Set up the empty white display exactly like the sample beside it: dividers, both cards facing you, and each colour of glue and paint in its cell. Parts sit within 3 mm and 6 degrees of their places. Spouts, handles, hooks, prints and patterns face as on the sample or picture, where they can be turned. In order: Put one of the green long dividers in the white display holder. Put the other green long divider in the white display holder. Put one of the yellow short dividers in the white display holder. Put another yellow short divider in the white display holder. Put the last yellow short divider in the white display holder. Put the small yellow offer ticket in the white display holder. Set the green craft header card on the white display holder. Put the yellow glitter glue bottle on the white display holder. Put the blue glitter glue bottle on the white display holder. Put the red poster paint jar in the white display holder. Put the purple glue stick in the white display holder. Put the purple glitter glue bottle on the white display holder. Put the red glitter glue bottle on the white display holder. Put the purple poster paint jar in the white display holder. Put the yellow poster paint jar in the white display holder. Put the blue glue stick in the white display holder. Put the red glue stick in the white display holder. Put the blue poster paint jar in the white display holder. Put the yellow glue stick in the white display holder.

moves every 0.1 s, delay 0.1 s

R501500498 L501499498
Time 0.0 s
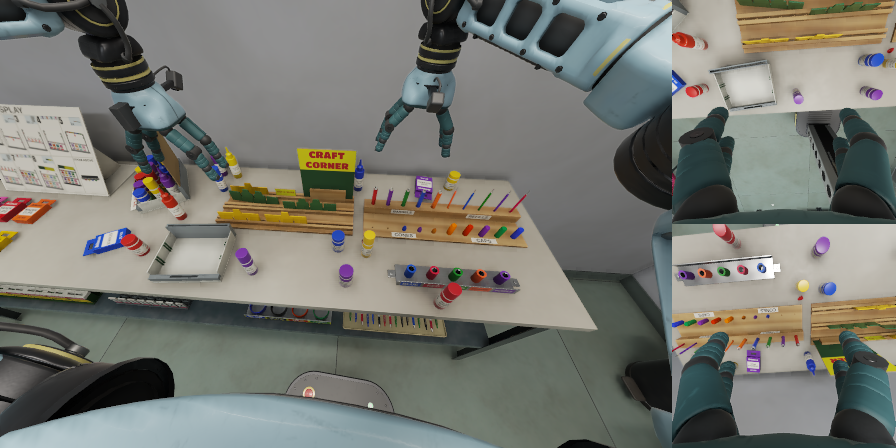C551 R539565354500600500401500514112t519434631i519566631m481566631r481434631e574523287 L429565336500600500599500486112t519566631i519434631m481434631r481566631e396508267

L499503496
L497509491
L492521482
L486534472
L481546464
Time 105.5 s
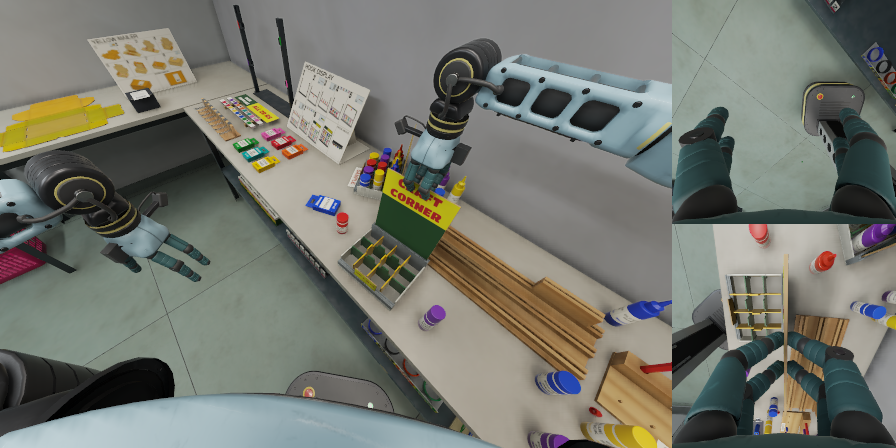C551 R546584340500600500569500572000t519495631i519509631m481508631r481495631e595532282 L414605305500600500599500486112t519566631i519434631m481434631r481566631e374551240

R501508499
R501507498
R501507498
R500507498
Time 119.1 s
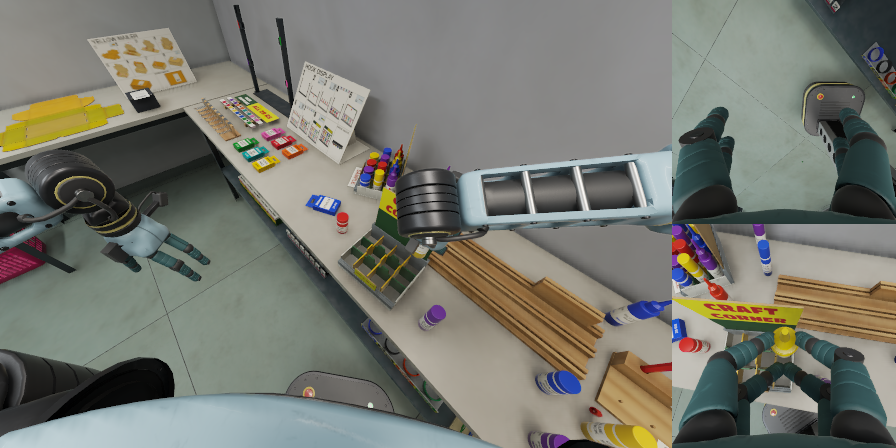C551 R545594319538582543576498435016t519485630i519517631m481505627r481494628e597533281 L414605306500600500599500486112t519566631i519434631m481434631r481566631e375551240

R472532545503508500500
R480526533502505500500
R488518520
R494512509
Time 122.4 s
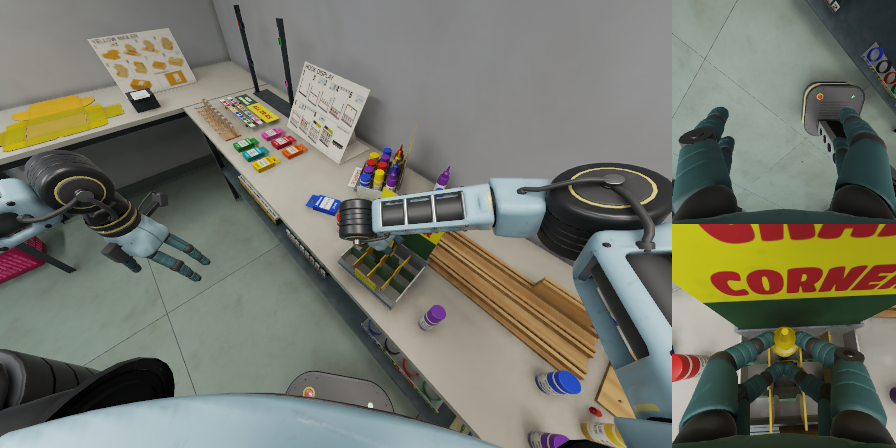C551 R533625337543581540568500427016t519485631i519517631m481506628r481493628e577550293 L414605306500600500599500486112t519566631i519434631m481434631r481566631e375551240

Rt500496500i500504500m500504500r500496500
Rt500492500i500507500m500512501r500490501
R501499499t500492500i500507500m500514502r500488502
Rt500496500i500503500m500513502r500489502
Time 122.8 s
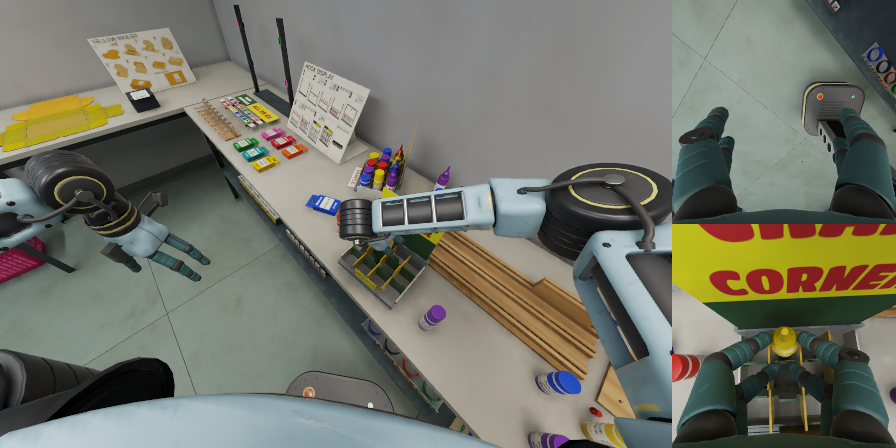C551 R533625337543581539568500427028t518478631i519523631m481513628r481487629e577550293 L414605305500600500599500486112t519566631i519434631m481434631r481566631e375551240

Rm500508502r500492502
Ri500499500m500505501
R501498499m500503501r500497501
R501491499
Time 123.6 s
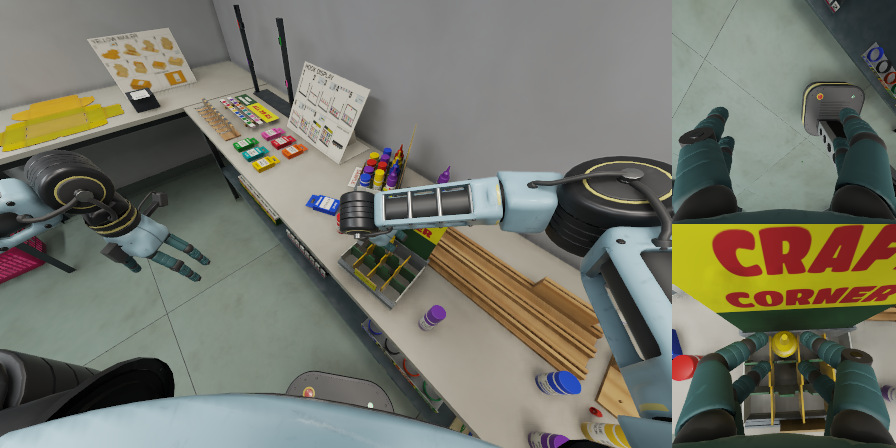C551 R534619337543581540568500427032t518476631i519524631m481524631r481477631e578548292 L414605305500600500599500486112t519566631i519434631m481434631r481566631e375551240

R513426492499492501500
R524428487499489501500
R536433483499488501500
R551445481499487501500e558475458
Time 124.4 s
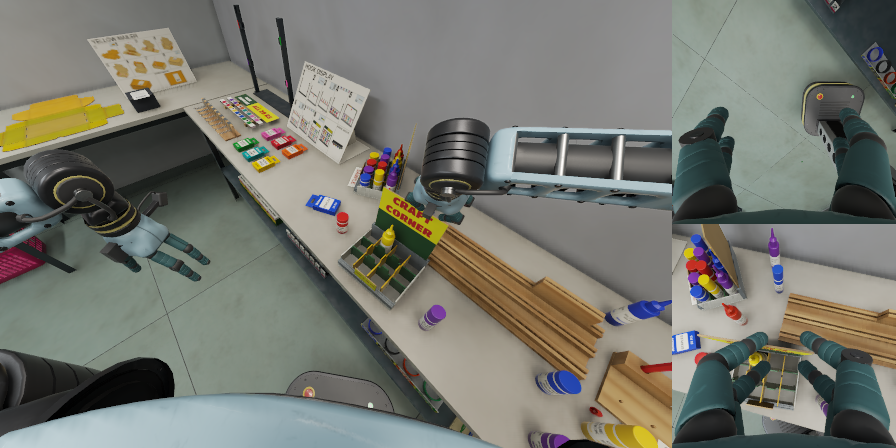C551 R555585331531583547583500444032t518476631i519524631m481524631r481476631e604531275 L414604306500600500599500486112t519566631i519434631m481434631r481566631e375551240

R578514506500487500500
R576521512500487500500
R575524516501487499500
R574526518501487499500
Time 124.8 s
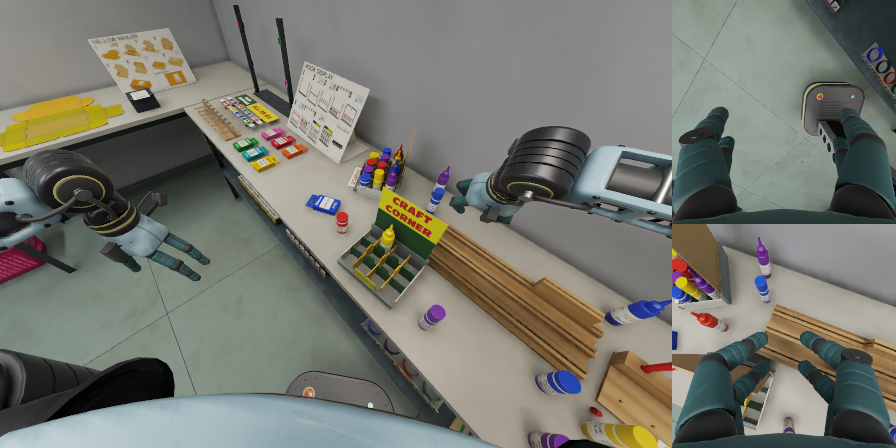C551 R578589333524583550590500456032t518476631i519524631m481524631r481476631e620538256 L414604306500600500599500486112t519566631i519434631m481434631r481566631e374551240

R574528520502487499500
R574528520502487499500e511516467
R574528520503487499500e507511475
R573529518503487499500e505510481
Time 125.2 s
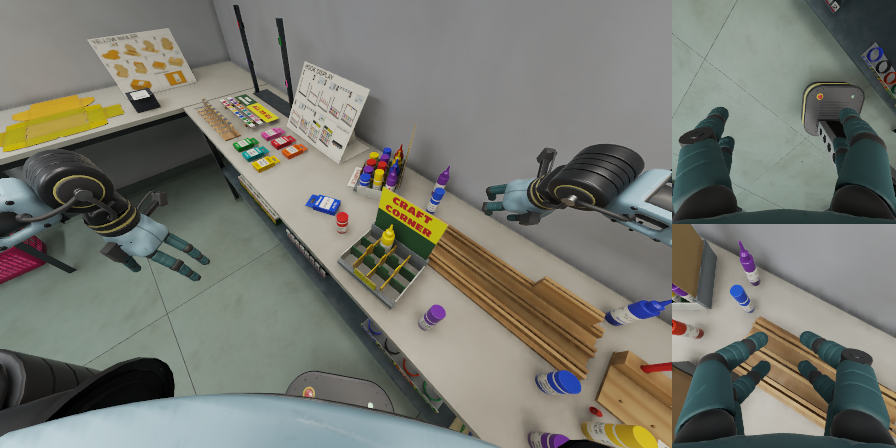C551 R600597340517583553595500469032t518476631i519524631m481524631r481476631e626546244 L414604306500600500599500486112t519566631i519434631m481434631r481566631e374551240

R569529515503488499500
R557527511502490499500
R542523506502494499500
R525518503
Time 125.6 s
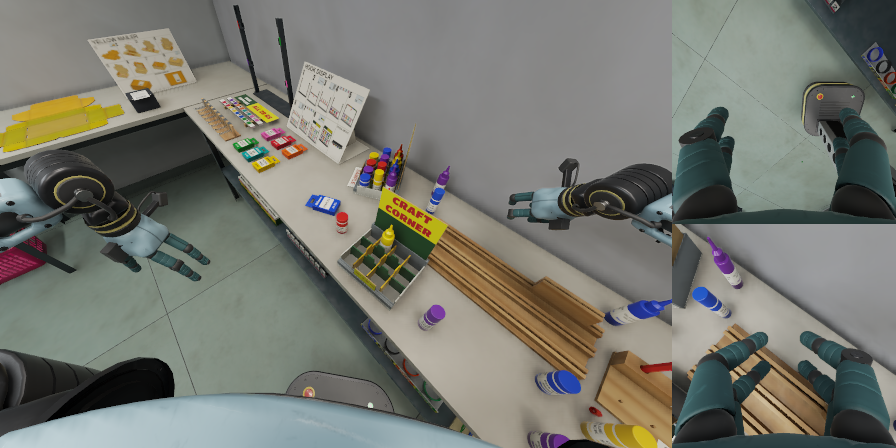C551 R619606344511582557598500481032t518476631i519524631m481524631r481476631e627549239 L414604306500600500599500486112t519566631i519434631m481434631r481566631e374551240

R513513501
hold
hold
hold
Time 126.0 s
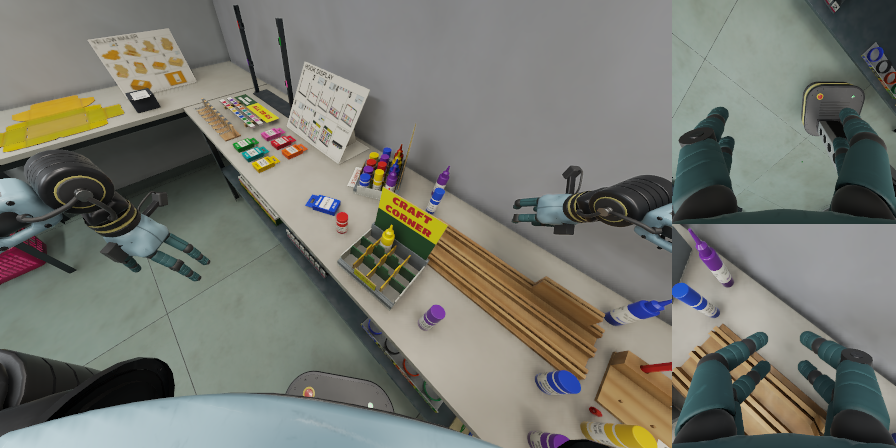C551 R624610345510581558599500483032t518476631i519524631m481524631r481476631e627550239 L414604306500600500599500486112t519566631i519434631m481434631r481566631e374551240

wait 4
R499499500
R498499500
hold
hold
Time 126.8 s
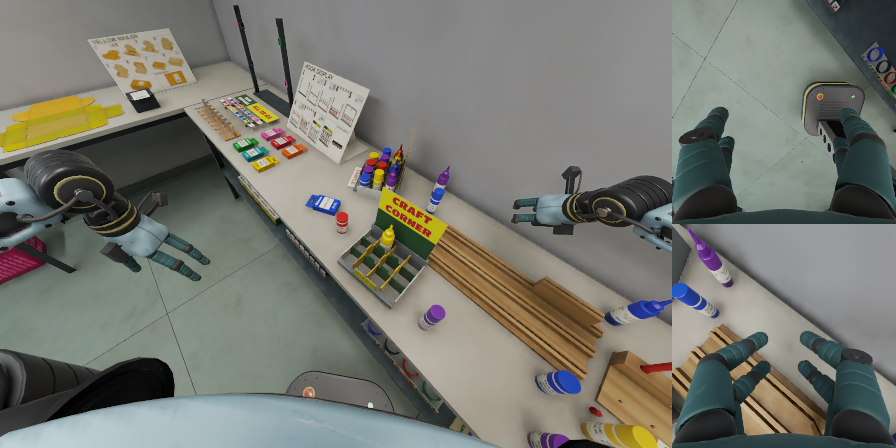C551 R624610345510581558598500483032t518476631i519524631m481524631r481476631e627550239 L414604306500600500599500486112t519566631i519434631m481434631r481566631e374551240

hold
hold
B498499495
B494498482
B487496464
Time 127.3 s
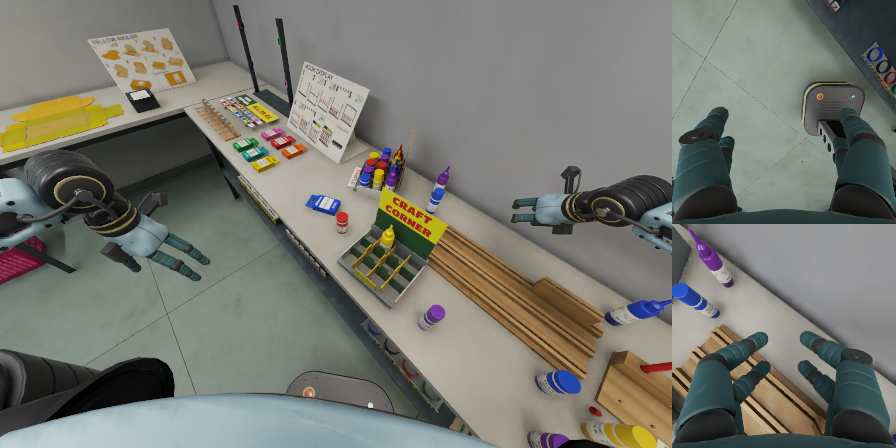C551 R624610345510581558598500483032t518476631i519524631m481524631r481476631e627550239 L414605306500600500599500486112t519566631i519434631m481434631r481566631e374551240

B480494447
B476493437
B476493435
R500500499 B478493441
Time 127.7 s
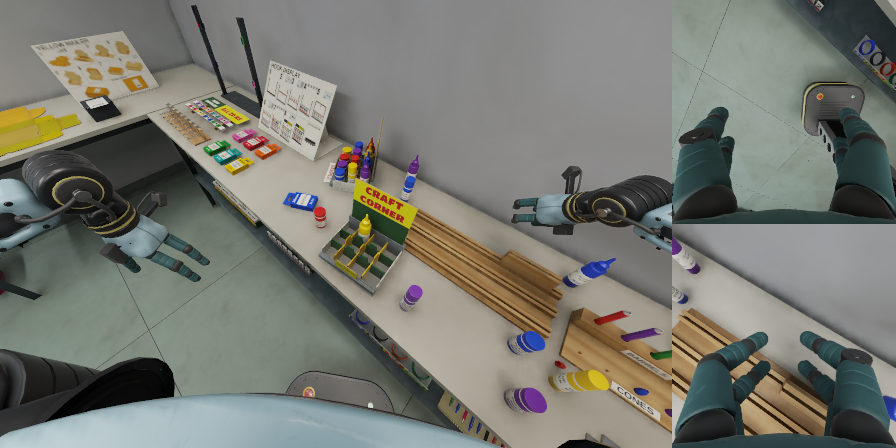C551 R624610345510581558598500483032t518476631i519524631m481524631r481476631e627550238 L414604305500600500599500486112t519566631i519434631m481434631r481566631e374551239

B483494453
B489497471
hold
hold
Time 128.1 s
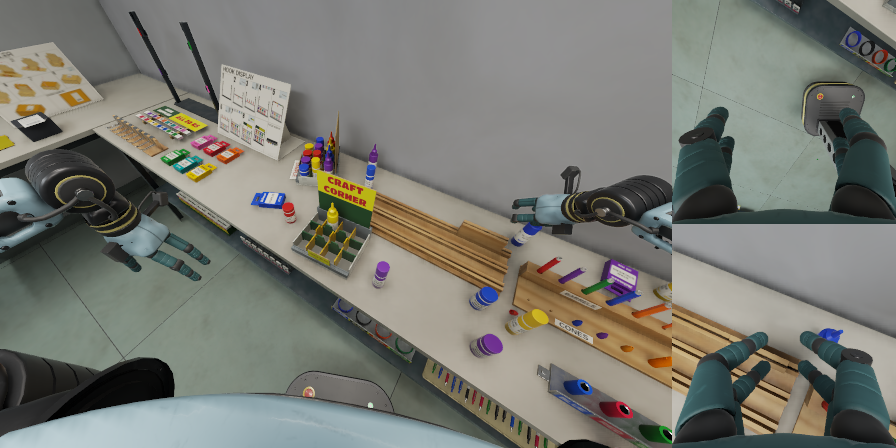C551 R623610346510581558598500483032t518476631i519524631m481524631r481476631e627550240 L413604306500600500599500486112t519566631i519434631m481434631r481566631e374551241

hold
hold
hold
hold
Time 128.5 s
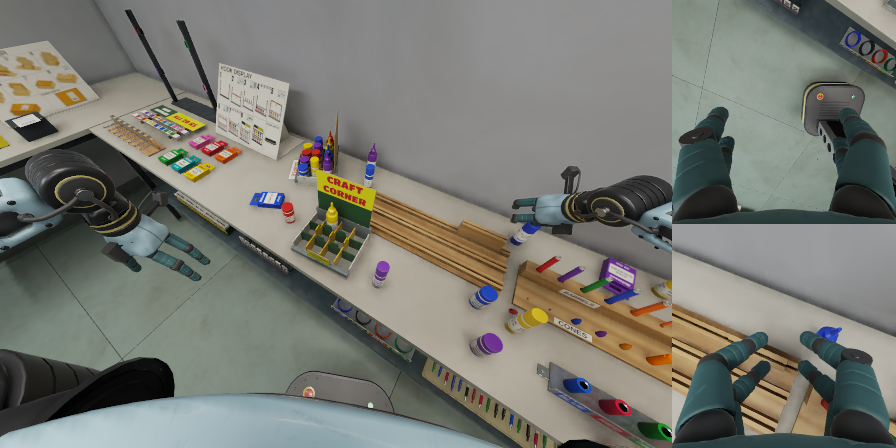C551 R624610345510581558598500483032t518476631i519524631m481524631r481476631e627550239 L414605306500600500599500486112t519566631i519434631m481434631r481566631e374551240

hold
hold
R508497500 L504501505500498500500t500497500i500504500m500504500r500496500
R518495500 L508502511501495499500t500488500i500512500m500512500r500488500
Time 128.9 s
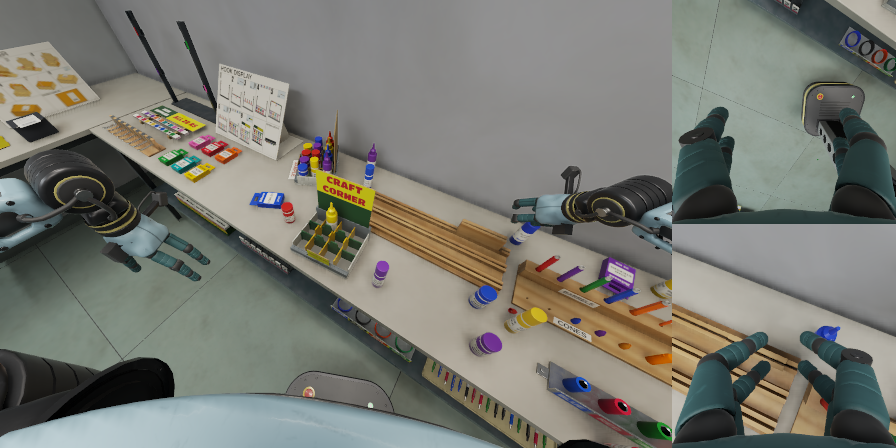C551 R624610345510581558598500483032t518476631i519524631m481524631r481476631e627550239 L414604306500600500599500486112t519566631i519434631m481434631r481566631e374551240

R536492501 L513504517501489498500t500488500i500512500m500512500r500488500
R549491502 L517505522502483496500t500489500i500511500m500511500r500489500
R550494503 L518506524502478495500t500489500i500511500m500511500r500489500
R541499502 L519506525502476495500t500489500i500511500m500511500r500489500
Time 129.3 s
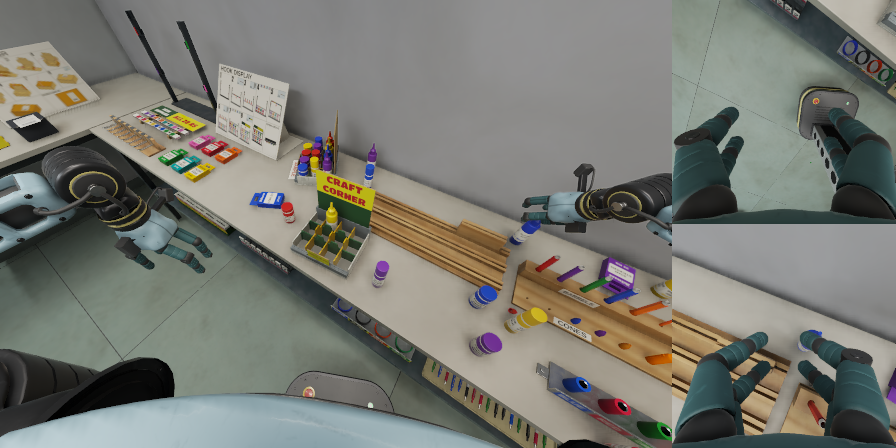C551 R632609346510581558598500483032t518476631i519524631m481524631r481476631e627550239 L417605310502600501600498494091t519553631i519446631m481446631r481554631e374551245

R526503501 L519506525502475494500t500489500i500511500m500511500r500489500
R513505500 L518506526502474494500t500498500i500504500m500504500r500496500
R505504499 L518506525502474494500t500488499i500519499m500519499r500481499
L518506525501474494500t500497500i500504500m500504500r500496500
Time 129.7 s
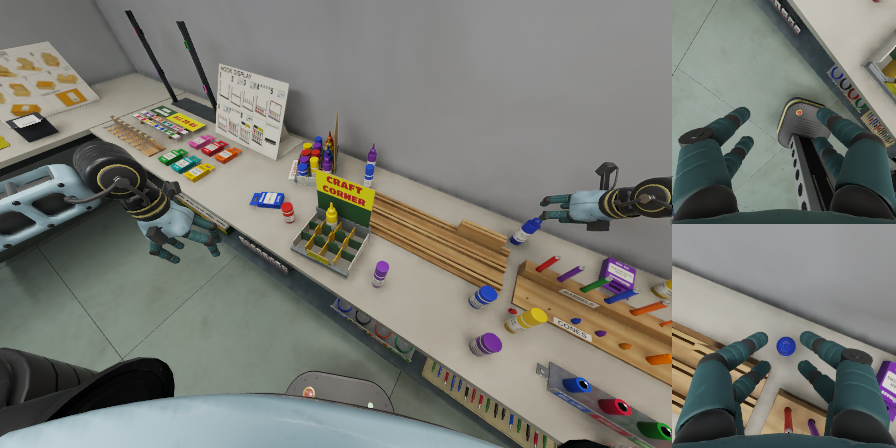C551 R642609347510581558599500483032t518476631i519524631m481524631r481476631e627550240 L422607318507600503598493520068t519542631i519457631m481457631r481543631e375551253

L518506525501474493500t500486498i500520497m500520497r500480497
L519505526501474493500t500503500i500495500m500495500r500505500
L519505526500475493500
L519506525500475493500
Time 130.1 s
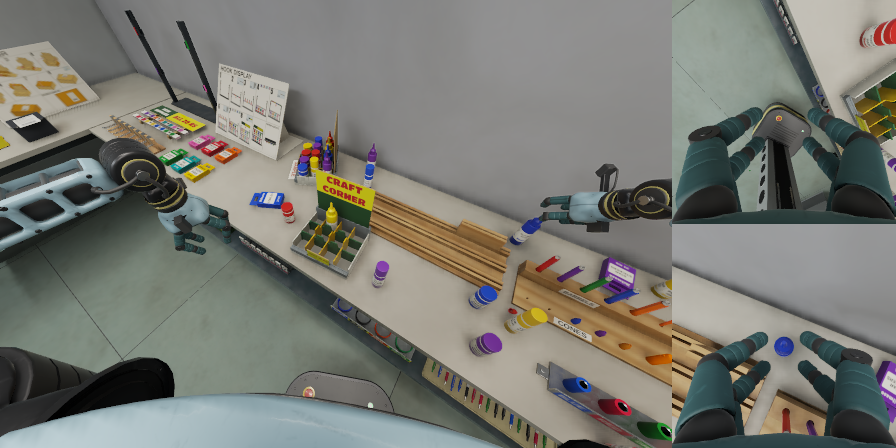C551 R642610347510581558598500483032t518476631i519524631m481524631r481476631e627551240 L428609326512599506588486545045t519532630i519471631m481471631r481529631e376552261

L519506525500475493500
L518506525499475492500
R500499499 L518506525499474492500
L518506526499474492500
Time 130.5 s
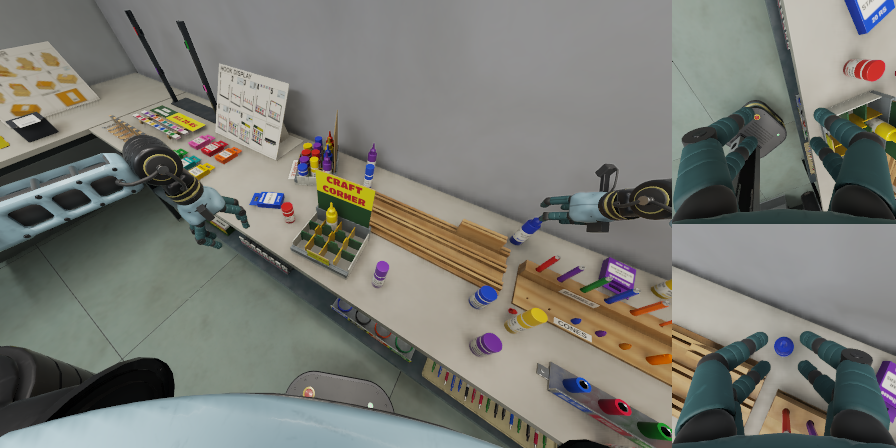C551 R642610346510581558598500483032t518476631i519524631m481524631r481476631e627550240 L434611334517598509572481567061t519539631i519461631m481461631r481539631e378553268

L518506525498475492500
L519506525498475492500
L519506525497475491500e511500522
L519506525497475491500e512501521
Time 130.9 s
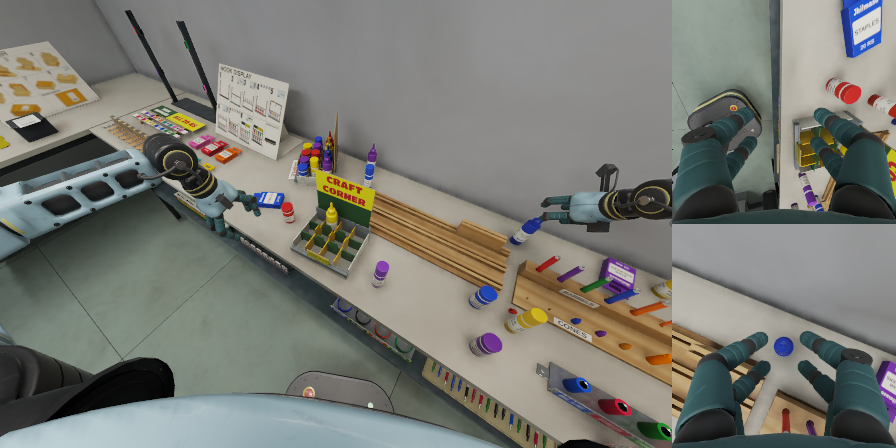C551 R643610346510581558598500483032t518476631i519524631m481524631r481476631e627550240 L440613342522597512550478584062t519539631i519461631m481461631r481539631e381555274

L518505526497475491500
L518505525497476491500
L518506525497476491500
L518506525496476491500
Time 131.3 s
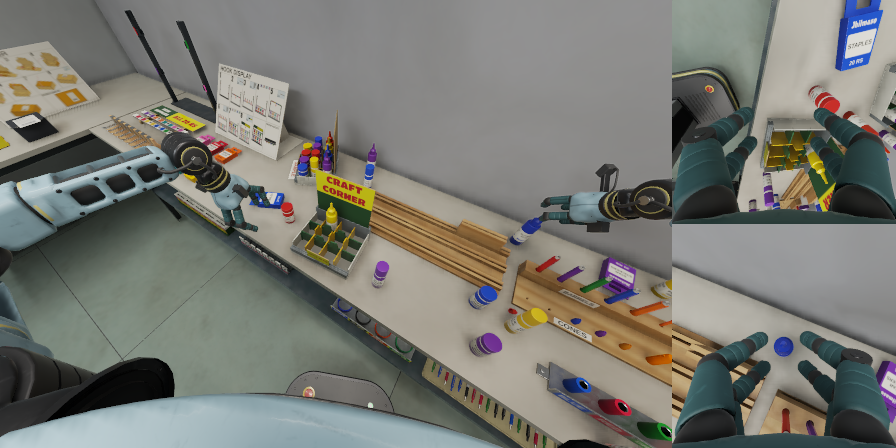C551 R642610346510581558598500483032t518476631i519524631m481524631r481476631e627550240 L445615350527595515524478594062t519539631i519461631m481461631r481539631e385555280

L518506526496476491500
L518506526495476490500
L518506525495476490500
L518506525495476490500
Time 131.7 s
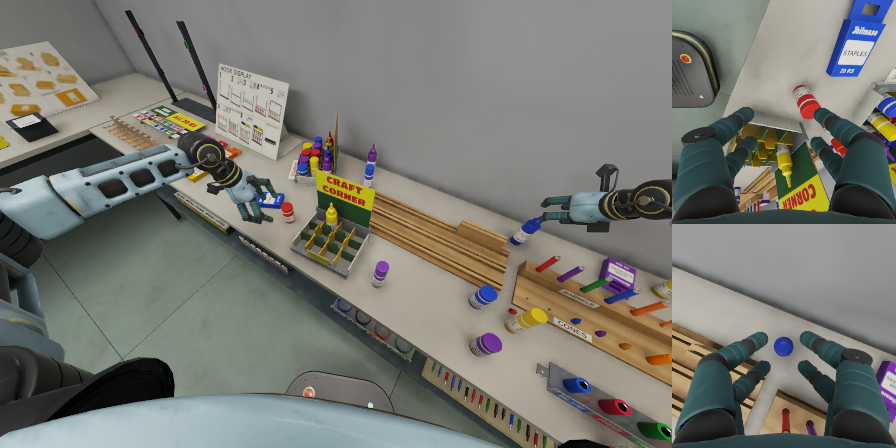C551 R642610346510581558598500483032t518476631i519524631m481524631r481476631e627550240 L451617358532593518498481598062t519539631i519461631m481461631r481539631e389557286

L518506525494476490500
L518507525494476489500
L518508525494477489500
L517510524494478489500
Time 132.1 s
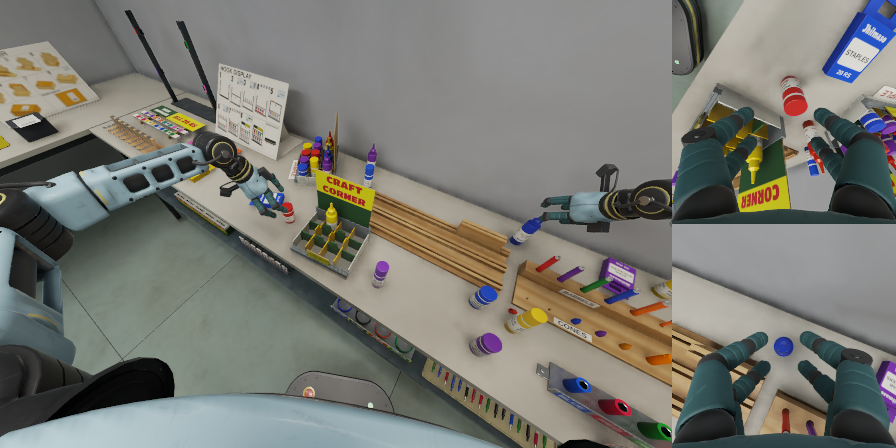C551 R642610346510581558598500483032t518476631i519524631m481524631r481476631e627550240 L457619366537591521472489595062t519539631i519461631m481461631r481539631e394559291

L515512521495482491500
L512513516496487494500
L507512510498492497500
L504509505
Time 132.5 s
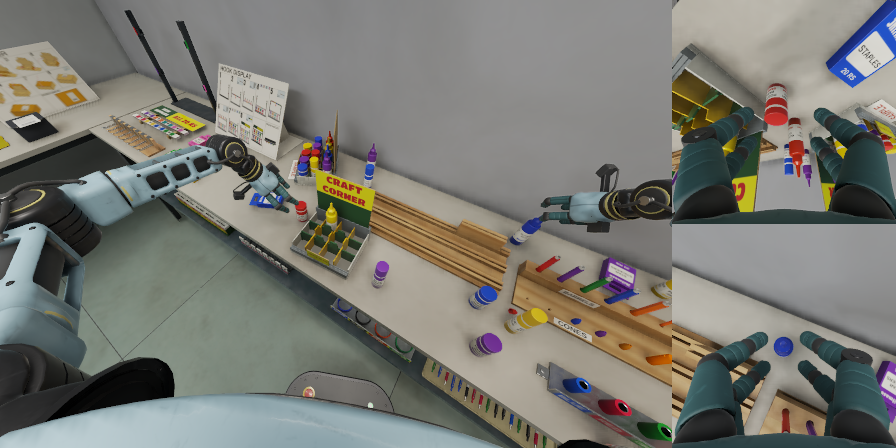C551 R642610346510581558598500483032t518476631i519524631m481524631r481476631e627550239 L462623373542588523453499588062t519539631i519461631m481461631r481539631e399562295

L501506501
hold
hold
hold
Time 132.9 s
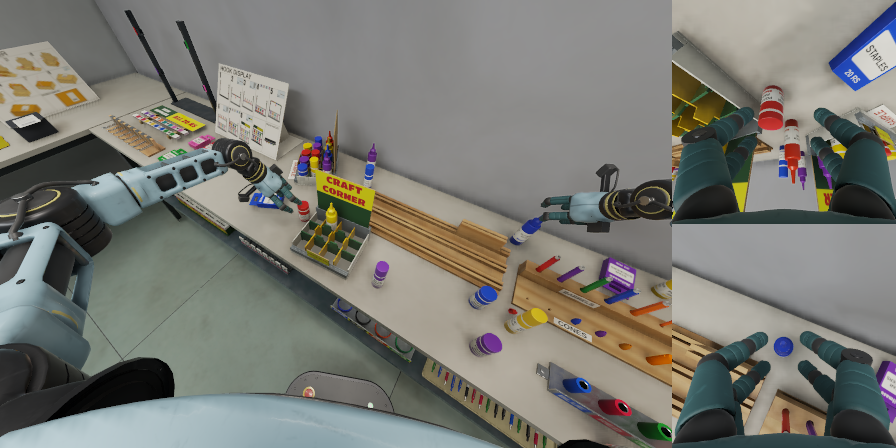C551 R642610346510581558598500483032t518476631i519524631m481524631r481476631e627550239 L463625374541588524450500586062t519539631i519461631m481461631r481539631e401563296

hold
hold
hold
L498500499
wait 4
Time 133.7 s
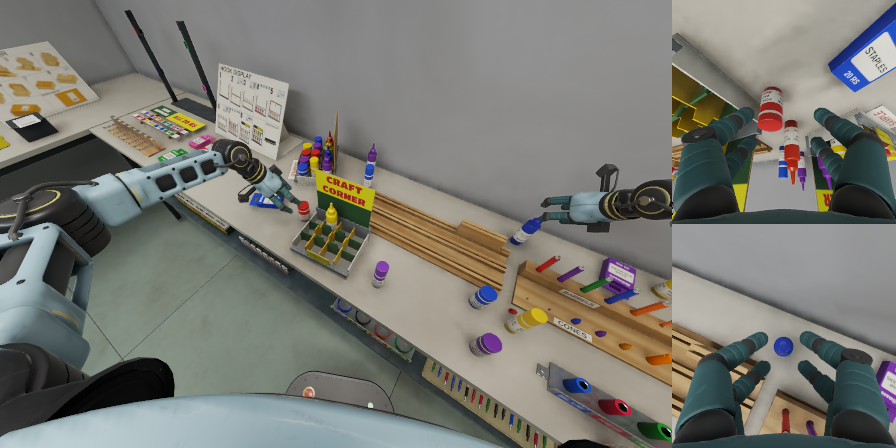C551 R642610346510581558598500483032t518476631i519524631m481524631r481476631e627550239 L463625374541588524450500586062t519539631i519461631m481461631r481539631e400563296

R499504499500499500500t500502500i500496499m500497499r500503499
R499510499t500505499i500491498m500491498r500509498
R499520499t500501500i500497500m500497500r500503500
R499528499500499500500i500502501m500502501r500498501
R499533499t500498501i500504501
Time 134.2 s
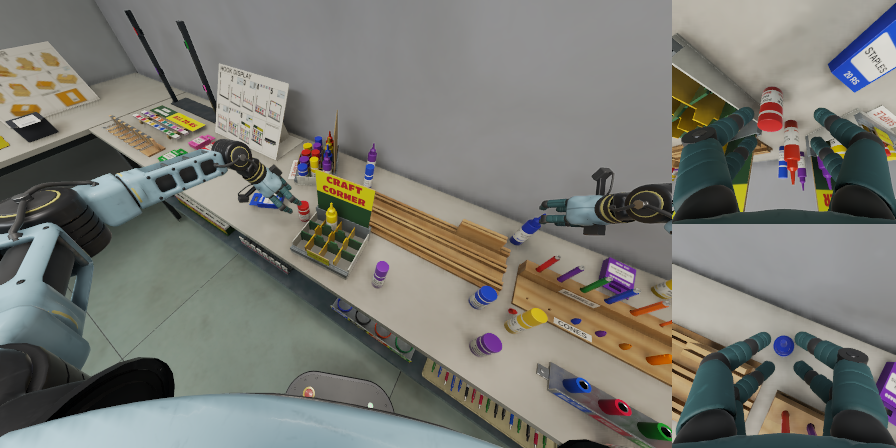C551 R642613346510581558599500483024t518479630i519519630m481519630r481481630e627551240 L463625375541588524450500586062t519539631i519461631m481461631r481539631e401563296

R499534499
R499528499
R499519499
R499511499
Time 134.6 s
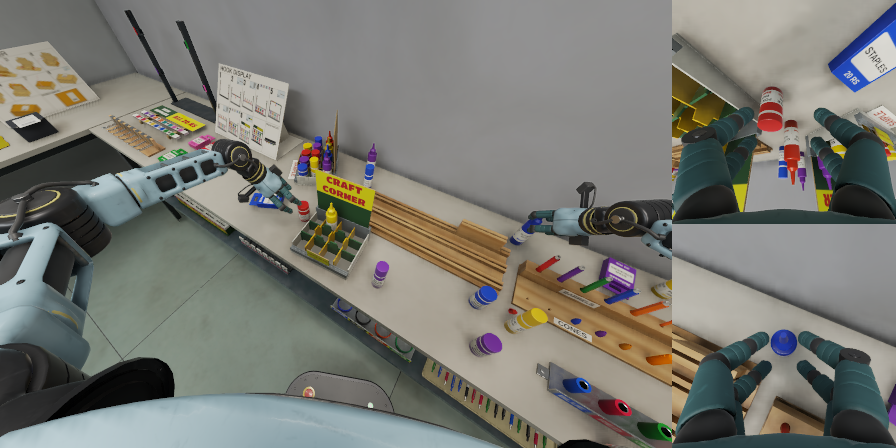C551 R642623346509581558599500484029t518477631i519523631m481523631r481478631e626553242 L463625374541588524450500586062t519539631i519461631m481461631r481539631e400563296

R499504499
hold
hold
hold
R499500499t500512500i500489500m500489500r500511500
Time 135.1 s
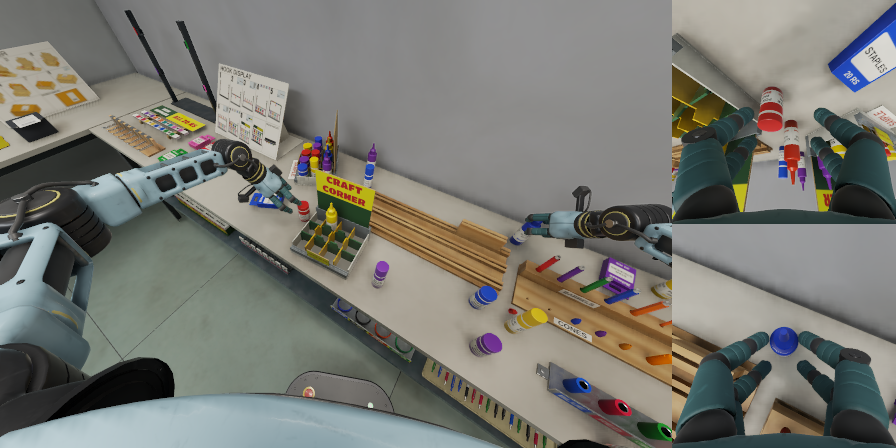C551 R642625346509581558599500484029t518477631i519523631m481523631r481478631e626554243 L463625374541588524450500586062t519539631i519461631m481461631r481539631e400563296

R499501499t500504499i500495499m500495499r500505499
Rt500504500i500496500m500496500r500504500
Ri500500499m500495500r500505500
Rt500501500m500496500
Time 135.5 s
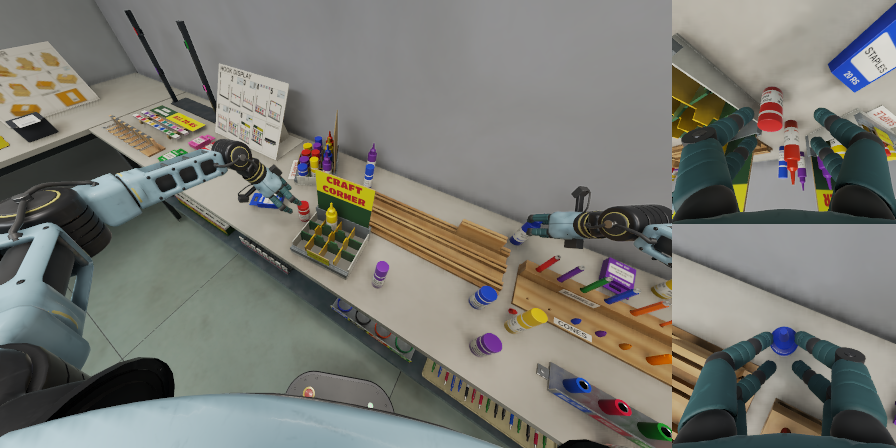C551 R642625346509581558599500484020t518482631i519518631m481517631r481483631e626554243 L463625374541588524450500586062t519539631i519461631m481461631r481539631e400563296

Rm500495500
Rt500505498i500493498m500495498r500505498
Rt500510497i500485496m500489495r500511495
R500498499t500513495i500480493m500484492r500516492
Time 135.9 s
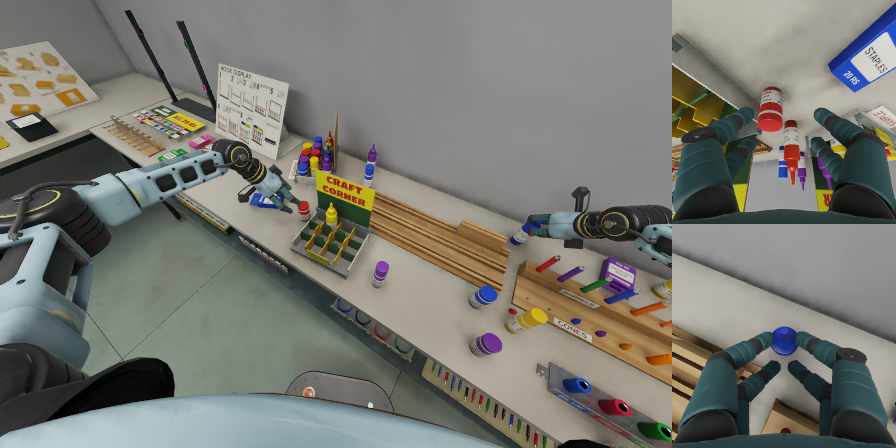C551 R642626346509581558599500484018t518484631i519518630m481511630r481489630e626554243 L463625374541588524450500586062t519539631i519461631m481461631r481539631e400563296

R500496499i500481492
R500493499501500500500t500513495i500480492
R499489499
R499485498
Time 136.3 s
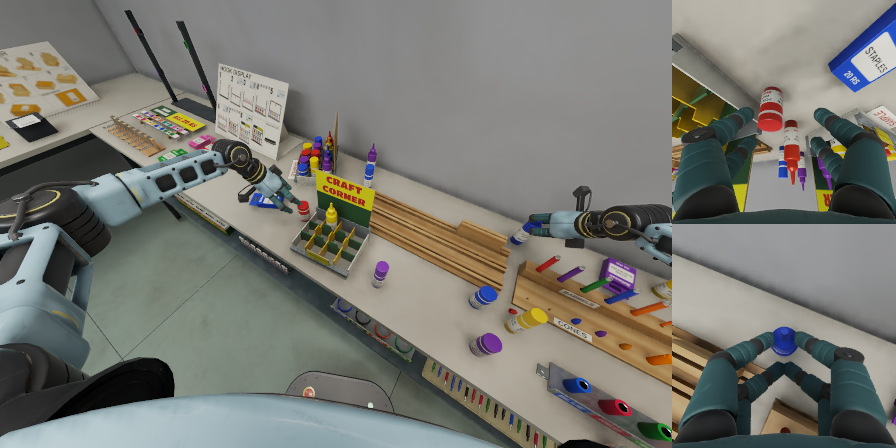C551 R642625346509581558599500484016t518485631i519517631m481506628r481494628e626554243 L463625374541588524450500586062t519539631i519461631m481461631r481539631e400563296

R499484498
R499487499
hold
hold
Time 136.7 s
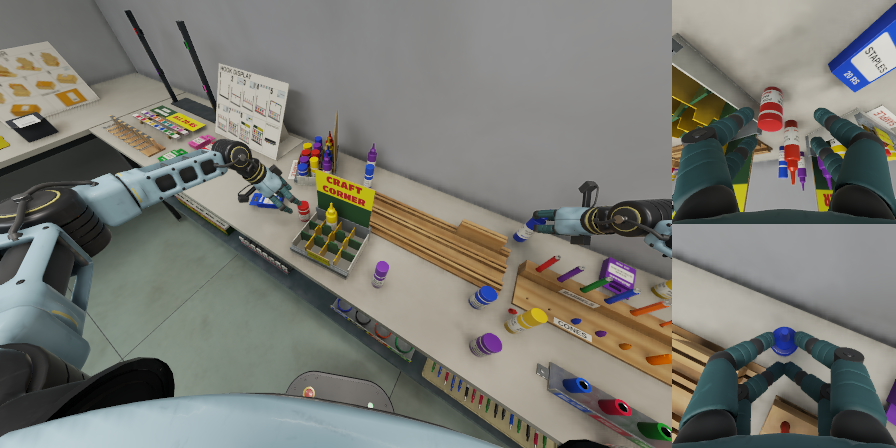C551 R642621346509581558599500484016t518485631i519517631m481506628r481494628e626553241 L463625374541588524450500586062t519539631i519461631m481461631r481539631e400563296

hold
hold
L506497500
L513495501
L526492503500501499500
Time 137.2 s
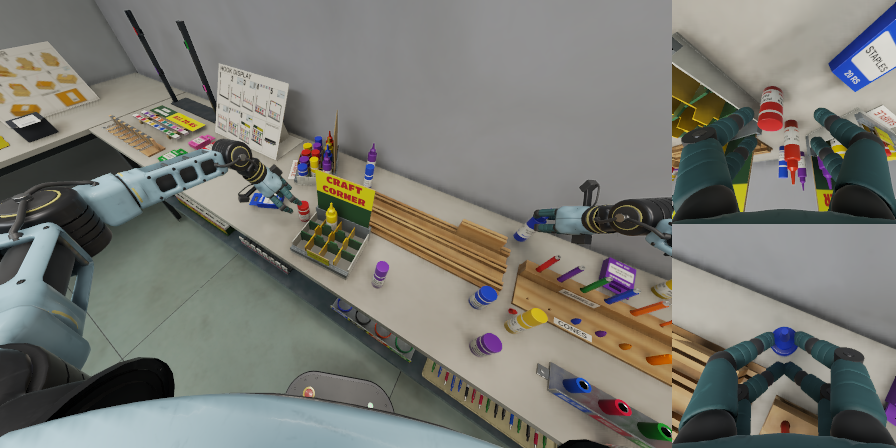C551 R642620346509581558599500484016t518485631i519517631m481506628r481494628e626553241 L463625375541588524450500586062t519539631i519461631m481461631r481539631e401563296

L535491504
L535495504500502499500
L527500502
L516504501
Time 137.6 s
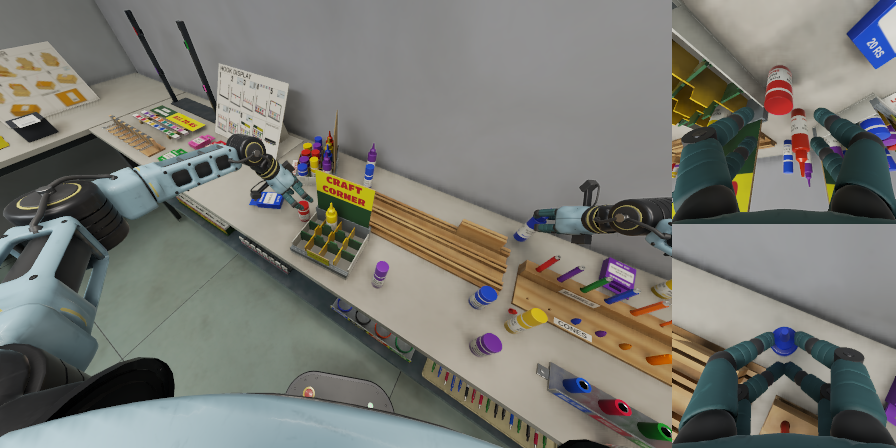C551 R642620346509581558599500484016t518485631i519517631m481506628r481494628e626553241 L473623376542588523451501587062t519539631i519461631m481461631r481539631e405563300

L507505500
L502504499
L500502499
hold
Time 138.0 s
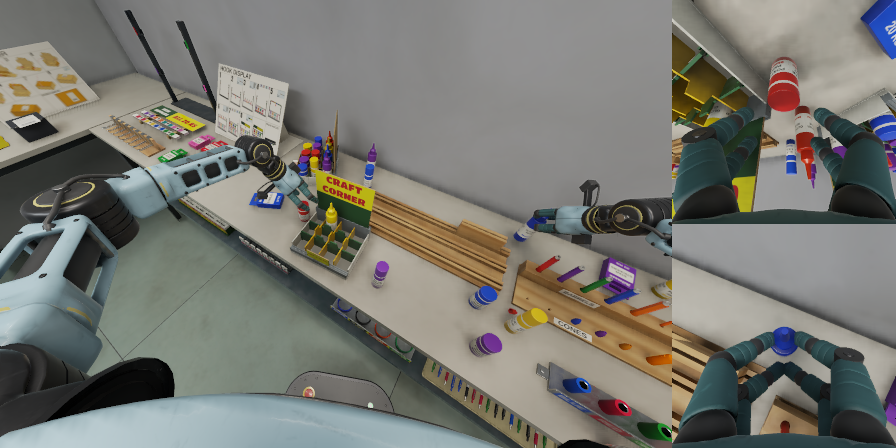C551 R642620346509581558599500484016t518485631i519517631m481506628r481494628e626553241 L476625376543587523451500587062t519539631i519461631m481461631r481539631e408564301

hold
hold
L500506499501500500500t500488500i500512500m500512500r500488500
L500513498
L500517498t500488500i500512500m500512500r500488500
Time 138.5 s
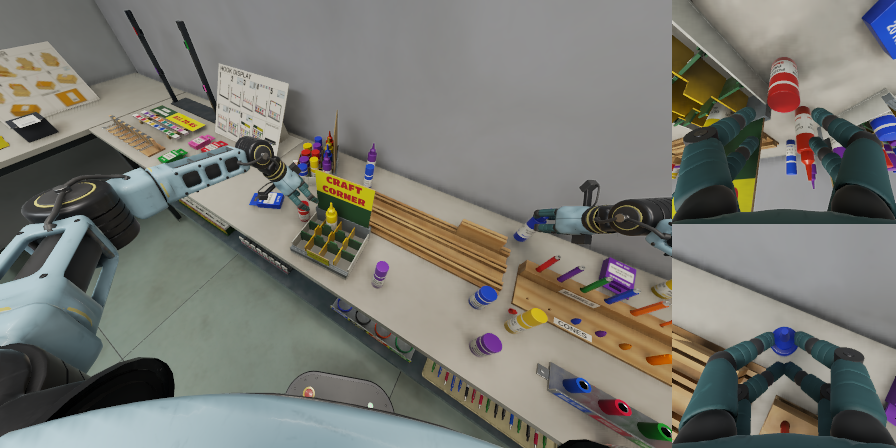C551 R642620346509581558599500484016t518485631i519517631m481506628r481494628e626553241 L476626376543587524451500587051t519533631i519466632m481466632r481534632e408564301

L499516498t500489500i500512500m500512500r500488500
L499511499t500496499i500507498m500507498r500493498
Lt500493497i500512496m500512496r500488496
Lt500489496i500519493m500516494r500484494
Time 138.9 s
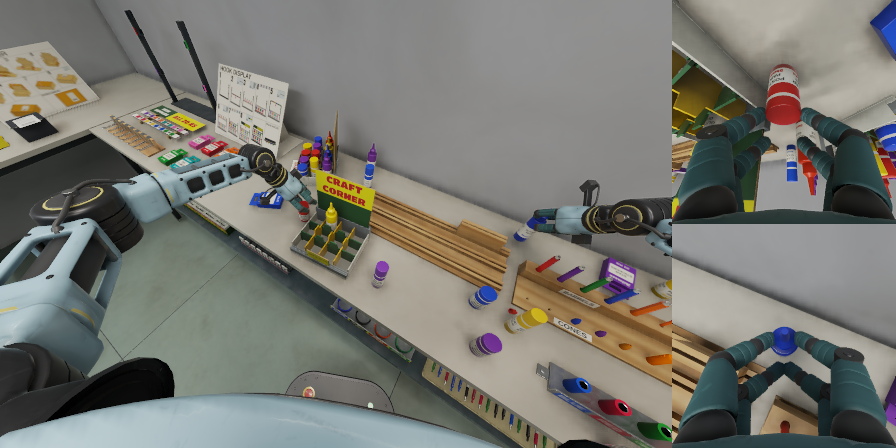C551 R642620346509581558599500484016t518485631i519517631m481506628r481494628e626553241 L476630376543587524452500587033t519524631i519475631m481478631r481522631e409566301

Lt500488496m500515495r500485495
Lt500486496i500520494m500511496r500489496
Lm500505498r500495498
Lt500487497
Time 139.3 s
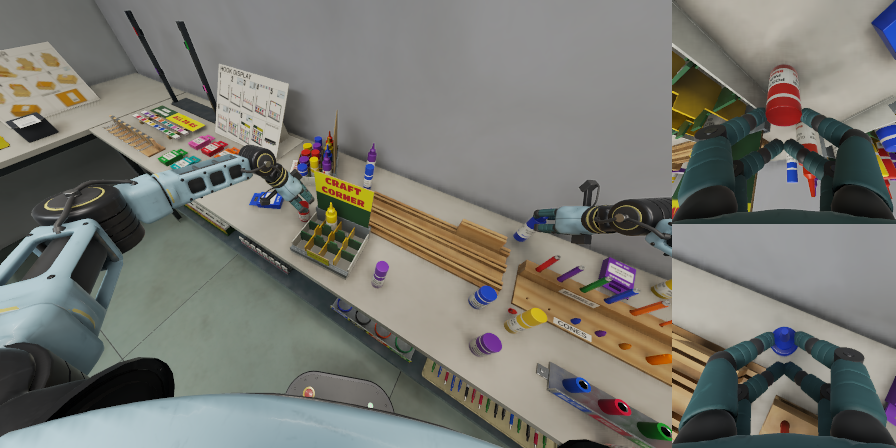C551 R642620346509581558599500484016t518485631i519517631m481506628r481494628e626553242 L476630376543587524452500587030t518523630i519476631m481493625r481507625e409566302

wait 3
L499500499
L499499499
L499495499
L499491499
L499486499e498491500
L499484499
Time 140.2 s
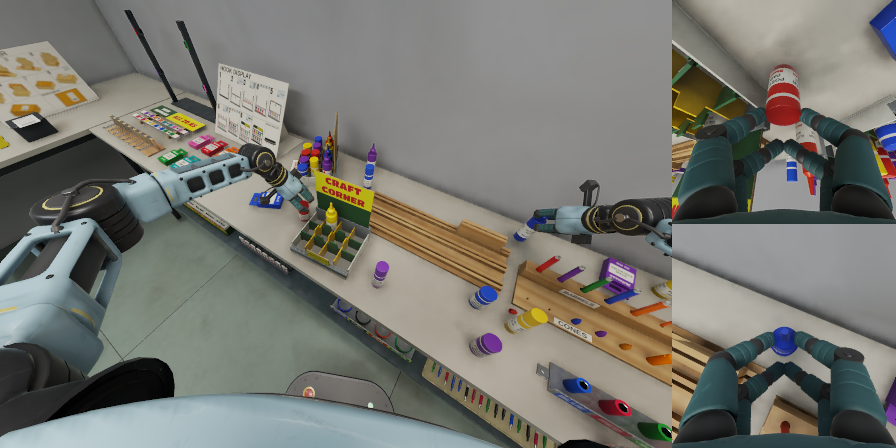C551 R642620346509581558599500484016t518485631i519517631m481506628r481494628e626553241 L476629376542587524451500587030t518522630i519476631m481493625r481507625e409566301

Ri500479491 L499487499
hold
L499496499
hold
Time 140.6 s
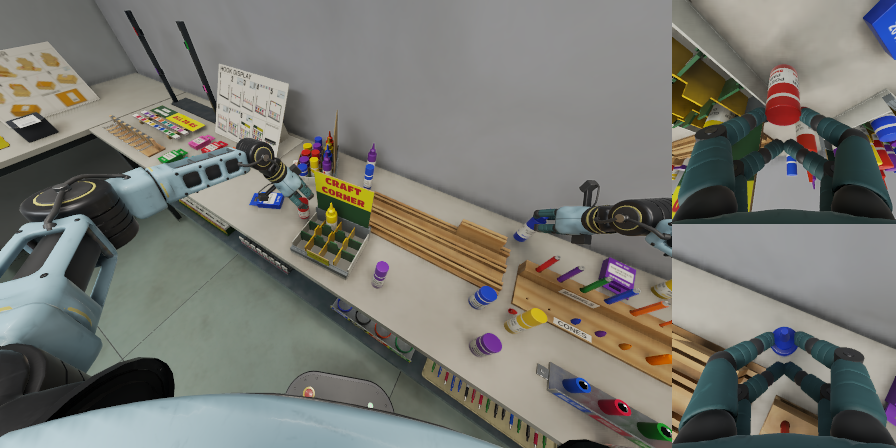C551 R642621346509581558599500484016t518485631i519517631m481506628r481494628e626553241 L476626376542587524451500587030t518522630i519476631m481493625r481507625e408564302

hold
L498492497
L495484494500501500500
L488474483500503500500
L482469469500505500500
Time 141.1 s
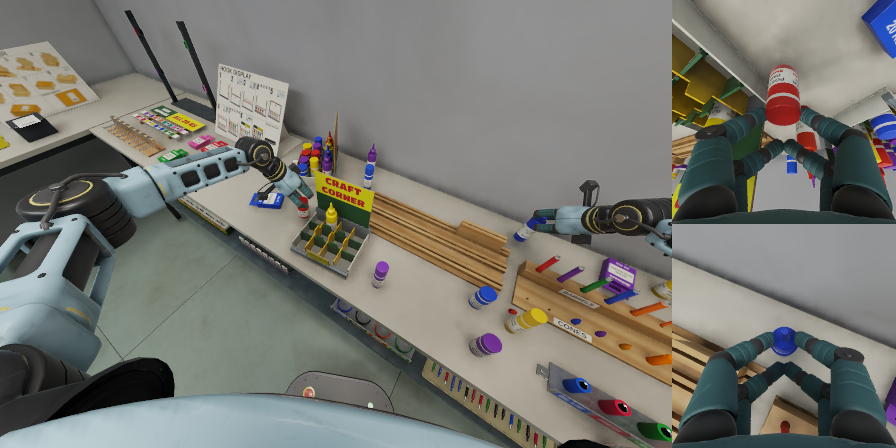C551 R642621346509581558599500484016t518485631i519517631m481506628r481494628e626553241 L476624376543587524452500587030t518522630i519476631m481493625r481507625e407563301

L484468453500507500500
L494471442500508500500
R499498498500500499500 L513476439499509500500
R499499499 L530481441499510500500
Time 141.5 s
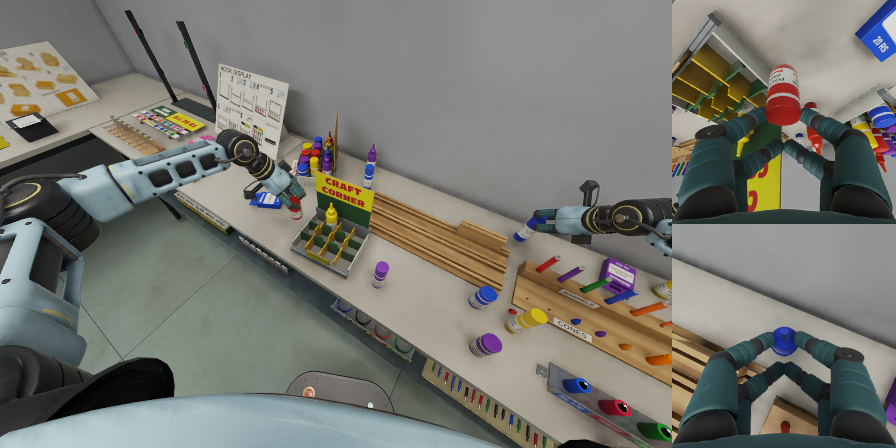C551 R642620346509581558599500484016t518485631i519517631m481506628r481494628e626553241 L472615365544587522456499590030t518522630i519476631m481493625r481507625e398559295

L541486444499510500500
L544492448499509500500
L535498457499507500500
L524503467
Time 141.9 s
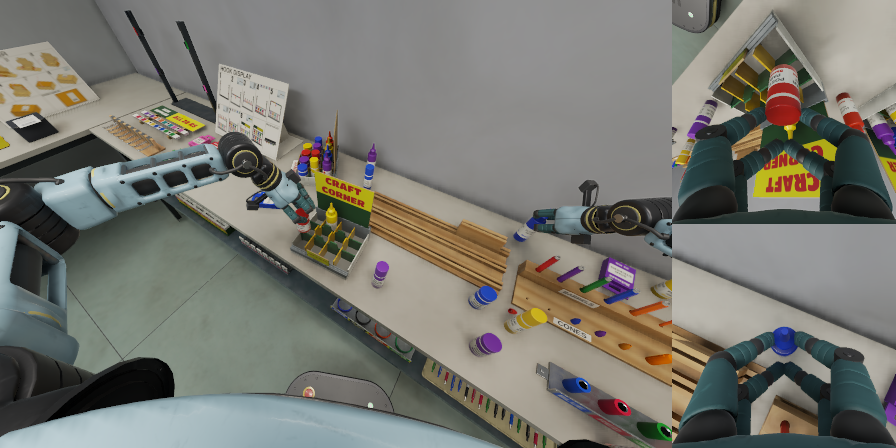C551 R642621346510581558599500484016t518485631i519517631m481506628r481494628e626553242 L482610348545587518465499594030t518522630i519476631m481493625r481507625e395558293

L512506480
L505506489
hold
hold
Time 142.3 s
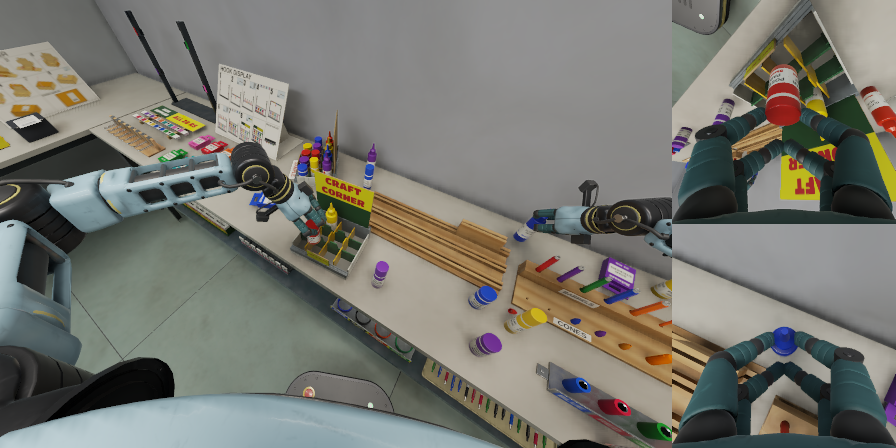C551 R642621346510581558599500484016t518485631i519517631m481506628r481494628e626553242 L488612340546588516468500595030t518522630i519476631m481493625r481507625e396558294

L499501498
hold
hold
hold
L499507500
